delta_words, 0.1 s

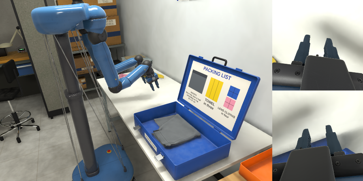R 113 665 1416, 28 95 11, 88 -30 37, 36. L 51 664 1574, 27 95 11, -88 30 -36, 33. Base. Camera 850, -3 43 90, 100 7 0

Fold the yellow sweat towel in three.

R near 1 L up 1 near 1 B507557500
